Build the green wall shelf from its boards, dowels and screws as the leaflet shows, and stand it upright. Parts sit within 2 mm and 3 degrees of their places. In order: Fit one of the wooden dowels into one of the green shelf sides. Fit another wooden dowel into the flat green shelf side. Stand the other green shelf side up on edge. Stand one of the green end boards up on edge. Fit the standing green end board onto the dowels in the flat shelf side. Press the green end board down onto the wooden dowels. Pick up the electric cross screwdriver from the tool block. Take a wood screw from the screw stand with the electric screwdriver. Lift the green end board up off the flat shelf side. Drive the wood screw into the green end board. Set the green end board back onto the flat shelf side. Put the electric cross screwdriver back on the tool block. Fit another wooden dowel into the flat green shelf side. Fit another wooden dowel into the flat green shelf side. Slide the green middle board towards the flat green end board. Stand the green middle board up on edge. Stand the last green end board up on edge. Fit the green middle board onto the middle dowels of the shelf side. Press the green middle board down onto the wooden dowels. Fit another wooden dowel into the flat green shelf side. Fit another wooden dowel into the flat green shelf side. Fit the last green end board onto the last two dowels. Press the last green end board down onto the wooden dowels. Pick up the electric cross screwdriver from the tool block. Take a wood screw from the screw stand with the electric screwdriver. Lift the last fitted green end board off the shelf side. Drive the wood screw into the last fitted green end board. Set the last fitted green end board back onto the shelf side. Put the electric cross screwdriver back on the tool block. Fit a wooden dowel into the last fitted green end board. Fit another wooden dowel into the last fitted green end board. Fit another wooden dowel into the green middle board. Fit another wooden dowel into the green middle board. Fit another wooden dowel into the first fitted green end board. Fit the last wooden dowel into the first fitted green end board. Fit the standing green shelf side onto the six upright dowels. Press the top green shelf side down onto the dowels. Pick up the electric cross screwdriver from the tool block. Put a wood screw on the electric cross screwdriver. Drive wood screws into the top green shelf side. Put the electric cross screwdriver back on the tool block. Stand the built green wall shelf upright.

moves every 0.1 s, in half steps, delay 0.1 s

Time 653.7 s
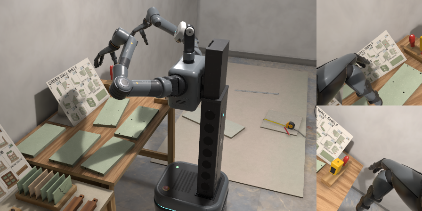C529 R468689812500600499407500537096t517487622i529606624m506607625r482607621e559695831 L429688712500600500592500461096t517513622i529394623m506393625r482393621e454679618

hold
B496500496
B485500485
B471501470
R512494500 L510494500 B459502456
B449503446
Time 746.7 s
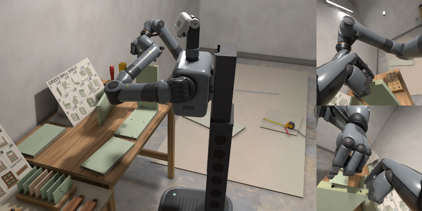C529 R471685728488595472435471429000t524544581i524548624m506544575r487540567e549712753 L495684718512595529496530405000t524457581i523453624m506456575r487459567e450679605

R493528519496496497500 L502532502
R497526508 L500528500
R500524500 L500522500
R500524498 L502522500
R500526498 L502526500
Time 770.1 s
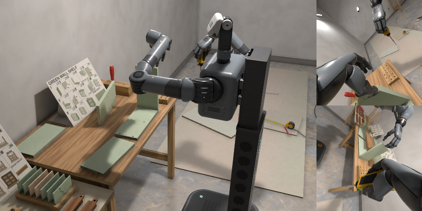C529 R571700768486596523415500447036t517523623i526574625m506579625r485574621e646703722 L498688724486598513465507407045t517483623i526422624m506421624r484419621e478667611

Rm501480494r496499500 L432502507493502514500t499505500i500497500m500498500
Rm501480494r496499500 L452502504494502510500
Rm501480494r496499500 L476500501498500506500
Rm501480494r496499500 Li500499500
Rt508553468m501480494r496499500
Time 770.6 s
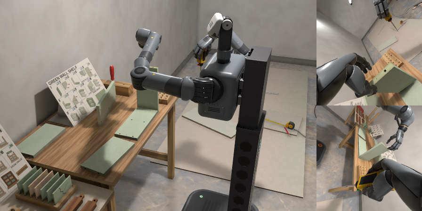C529 R571700768486596523415500447036t517523623i526574625m506579625r485574621e646703722 L484689726477597509463500407049t516485623i527420624m506420624r484419621e479665614

Rm501480494r496499500
Rm501480494r496499500
Rm501480494r496499500
Rm501480494r496499500 L502510496500502500500
Rm501480494r496499500 L506528492500502502500
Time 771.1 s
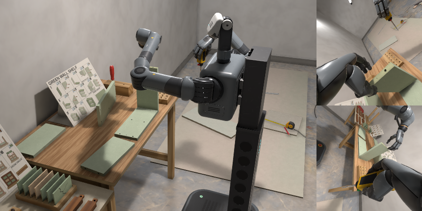C529 R571700768486596523415500447036t517523623i526574625m506579625r485574621e646703722 L484689726477597509464500407050t516486623i527420624m506420624r484419621e479666613

Rm501480493r496499500 L502546492502502502500e491516486
Rm501480493r496499500 L492556498e496522490
Rm501480494r496499500 L486562503
Rm501480494r496499500 L484564505
Rm501480494r496499500 L486560505
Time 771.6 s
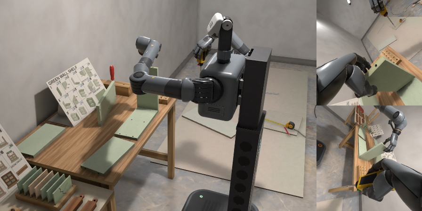C529 R571700768486596523415500447036t517523623i526574625m506579624r485574621e646703722 L482703726476597510462500407050t516486623i527420624m506420624r484419621e478672611

Rm501480494r496499500 L488548504
Rm501480494r496499500 L490536502
Rm501480494r496499500 L494528500
Rm501480494r496499500 L496518500
Rm501480494r496499500
